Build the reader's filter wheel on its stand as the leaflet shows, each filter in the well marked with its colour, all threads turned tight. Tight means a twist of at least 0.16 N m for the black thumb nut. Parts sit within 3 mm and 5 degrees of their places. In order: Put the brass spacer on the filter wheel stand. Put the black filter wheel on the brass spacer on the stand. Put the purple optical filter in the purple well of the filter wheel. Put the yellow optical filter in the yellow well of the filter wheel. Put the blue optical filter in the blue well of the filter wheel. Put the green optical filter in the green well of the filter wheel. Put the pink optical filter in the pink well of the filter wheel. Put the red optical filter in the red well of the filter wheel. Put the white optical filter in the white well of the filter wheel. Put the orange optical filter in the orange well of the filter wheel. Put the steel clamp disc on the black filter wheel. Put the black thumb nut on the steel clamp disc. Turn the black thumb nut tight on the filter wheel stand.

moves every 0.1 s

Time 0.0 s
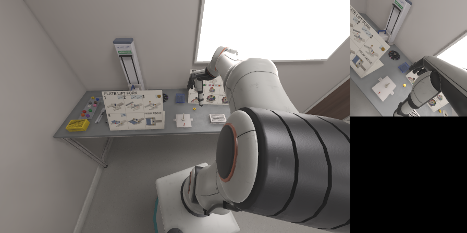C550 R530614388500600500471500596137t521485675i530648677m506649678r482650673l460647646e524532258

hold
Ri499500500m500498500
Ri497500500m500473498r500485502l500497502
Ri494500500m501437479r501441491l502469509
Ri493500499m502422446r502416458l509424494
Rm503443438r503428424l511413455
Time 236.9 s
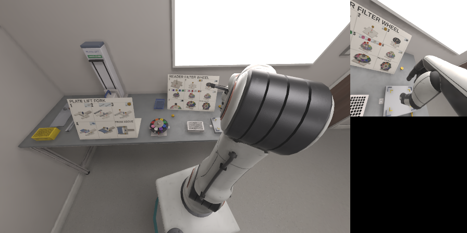C549 R587638396499600501545500589028t521530676i522596678m509562604r486557593l470556584e533530280

R543503495500496499500t500504501r500500501l501500500
R545506493500497499500t500504500r500500501l500500501
R546510491500497499500
R546515489500496499500
R546519487501496499500
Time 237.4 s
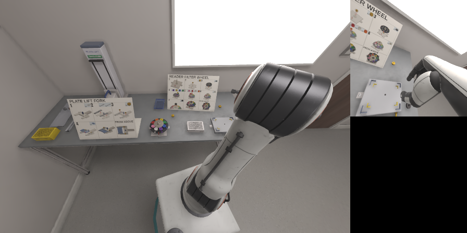C550 R609645391499600500538500593024t522535676i521598678m509562606r486557594l469555585e540533288

R543524485501497500500
R540528484500497499500
R537532485500497499500
R532536486500497499500
R526539487
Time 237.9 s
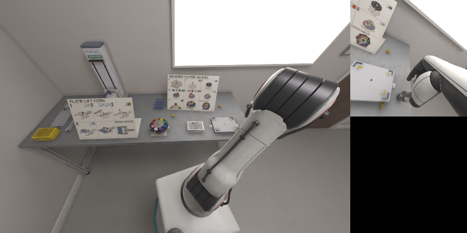C550 R630663383499600500532501595024t522535676i521598678m509562606r486557594l469555585e556539296

R520539490500499499500
R512534494
R505528497
R501520498
R499514499
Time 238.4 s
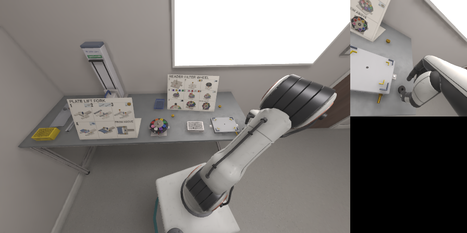C550 R635679381499600499532501595024t522535676i521598678m509562606r486557594l469555585e567546302

R499508499
R499502500
hold
hold
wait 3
R497499500
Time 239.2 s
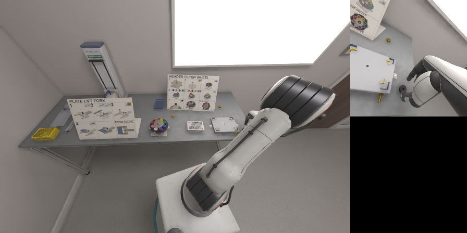C550 R635681381500600499532501595024t522535676i521598678m509562606r486557594l469555585e568547302

hold
hold
hold
R500500498501499500500
R500501496
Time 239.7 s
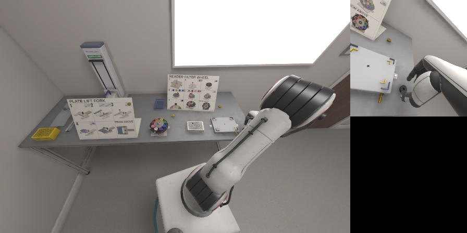C550 R635681381500600500531500595024t522535676i521598678m509562606r486557594l469555585e568547302

R500501495
R500502496
R500504498
R500505499500500499500
R500505499
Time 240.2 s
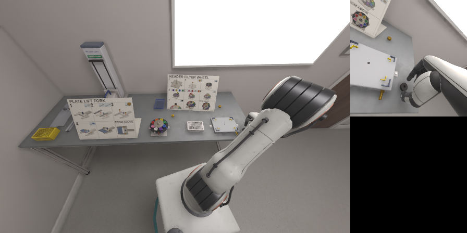C550 R635683379500600500531500595024t522535676i521598678m509562606r486557594l469555585e569547302

R499505499
R499505499
R499504500
R499503500
R499501500
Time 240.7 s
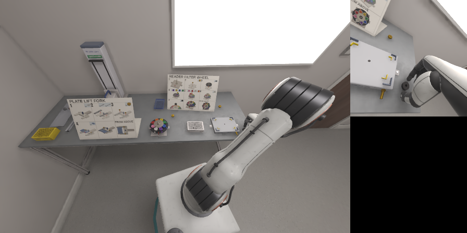C550 R635686379500600500531500595024t522535676i521598678m509562606r486557594l469555585e570548303

R499501499
R499502499
R499502500
R499501500
R499499499
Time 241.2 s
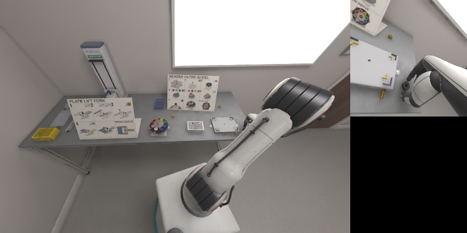C550 R635687379500600500531500595024t522535676i521597678m509562606r486557594l469555585e570549303

R499499499i500501500
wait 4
Rt500504501i500495500
hold
Ri500494500
Rt500506500i500494500
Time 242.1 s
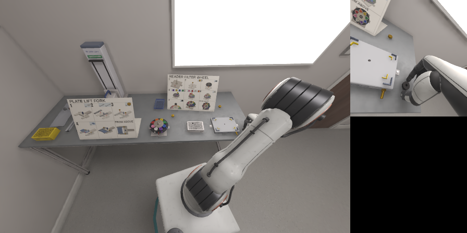C550 R635687379500600500531500595019t522538677i522594678m509562606r486557594l469555585e570549303

Rt500506500i500494500
Rt499506500i500494500
Rt499506500i500494500
Rt500504499i500497499m500500499
Rt500507498i501494498m500500497r500500498l501500498
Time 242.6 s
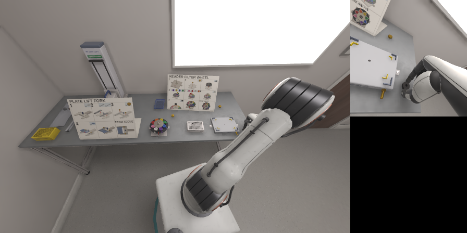C550 R635686379500600500531500595011t521543678i522588679m509562606r486557594l469555585e570549303

Rt501511496i502490496m500499495r500500496l501501496
Rm500499495r500500496
Rt501512497i501489497m500500495r500500496l501501496
Rm500500495r500500496l501501496
Rm500500496r500500496
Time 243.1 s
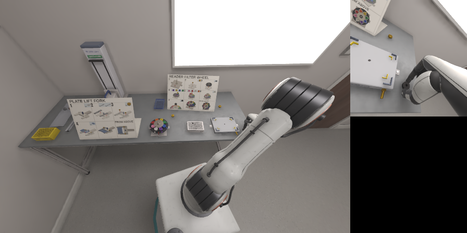C550 R635687379500600500531500595010t521543677i522587678m509562599r486557588l470557579e570549303

Rm500500496r500501496l500501497
R499497500m500500496r500501496l500501497
R499493500
R499486500m500500496r499501496l500501497
R498480500
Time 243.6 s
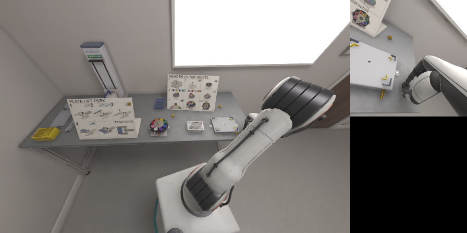C550 R635685379500600500531500595010t521544677i522587678m510562594r486558583l470558575e569547302

R494473501m500501497r499502498l500501497
R488467503
R480462506m500502498r500502499
R471461509
R464463511
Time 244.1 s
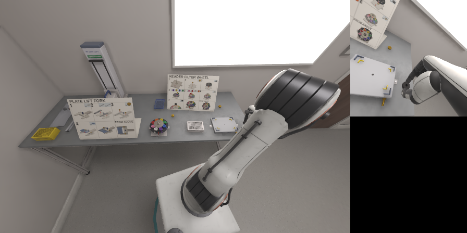C550 R627666382501600501531499595011t521544677i522587678m510564589r486560580l469559572e557539296

R460467512
R459471512
R457473512
R455474511
R454476511
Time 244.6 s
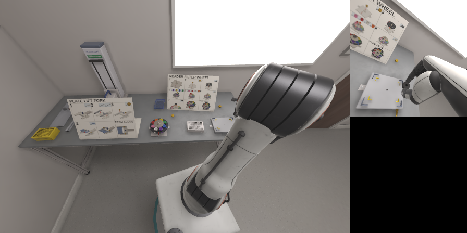C550 R604650389501600501531499595011t521544677i522587678m510564589r486560580l469559572e540533287

R454478511
R453480510499500501500
R452481509
R450483508
R450484506500500501500
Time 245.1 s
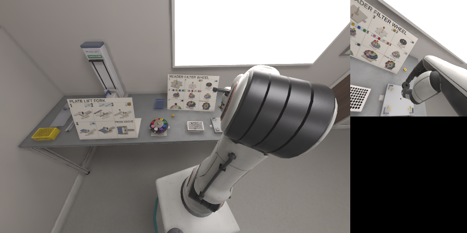C550 R578639395501600500531499595011t521544677i522587678m510564589r486560580l469559572e530530277

R451487505
R450489504
R449491503
R449493502
R448495501
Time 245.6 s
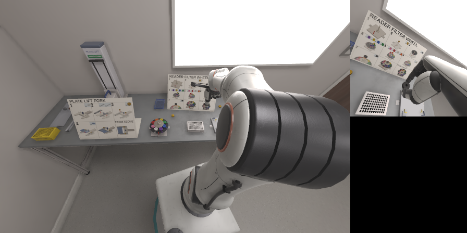C549 R556633397501600500532499595011t521544677i522587678m510564589r486560580l469559572e528529269

R448496500
R448499498500501501500
R448501496
R448503495
R450505494
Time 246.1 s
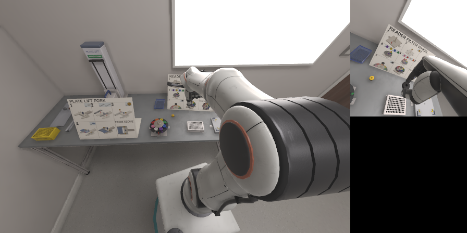C549 R524632396502600501533498594011t521544677i522587678m510564589r486560580l469559572e530529267

R450508493
R450510493
R450512492
R451515491
R452517490
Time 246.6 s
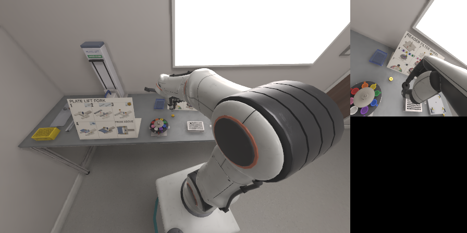C549 R496638392502600501533499594011t521544677i522587678m510564589r486560580l469559572e528529273

R455520490
R456524489
R462528491
R471531493
R481531494500499502500
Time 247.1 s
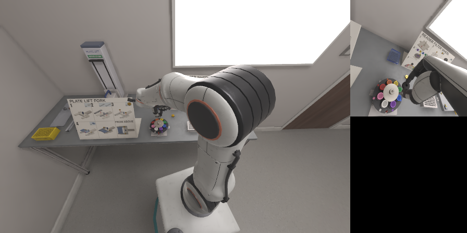C549 R474652387502600500533499594011t521544677i522587678m510564589r486560580l469559572e519531285

R491526497
R497520498
R500514499t502511497r500501499
R501508500
hold
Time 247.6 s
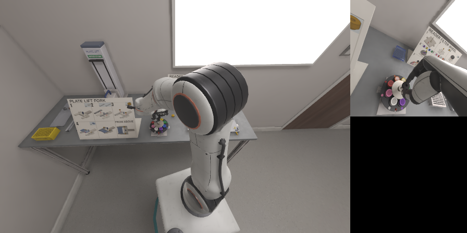C549 R471662386500600500532500595011t522544677i522587678m510564589r486561580l469559572e515532290

hold
hold
hold
hold
R503499499
hold
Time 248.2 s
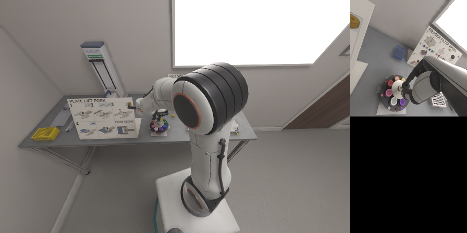C549 R472662386500600500532500595011t522544677i522587678m510564589r486561579l469559572e515532290

hold
R501500500
hold
hold
R501499499500500499500
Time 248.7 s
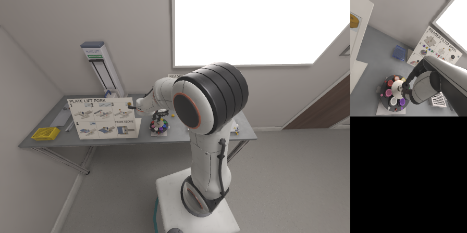C549 R472662386500600500532500595011t522544677i522587678m510564589r486561579l469559572e515532290

R500499499
R500499500500500498500
R500499500
R500500500501500498500
R500500500
